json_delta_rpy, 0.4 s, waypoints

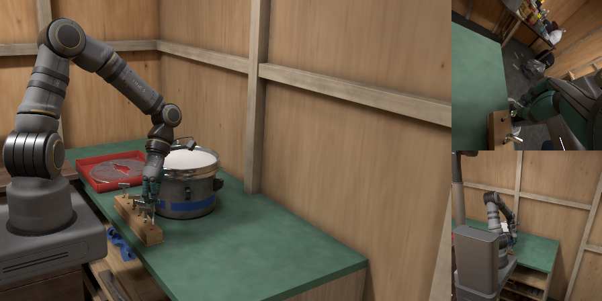R 326 -6 127, -1 3 -100, -75 -66 -1, 2, tips 12 31 104, 21 45 106, 5 47 105. Base. Camera -92 -998 618, 51 80 -32, 85 -53 2

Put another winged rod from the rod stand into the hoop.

{"arm": {"position": {"x": 74.6, "y": 29.8, "z": 100.6}, "rotation": {"roll": -4.4, "pitch": -1.7, "yaw": 24.7}, "grip": 0.00, "thumb": {"thumb_x": 1.3, "thumb_y": 10.8, "thumb_z": -3.6}, "index": {"index_x": -1.6, "index_y": -5.6, "index_z": -2.0}, "middle": {"middle_x": -0.2, "middle_y": -4.8, "middle_z": -2.1}}}
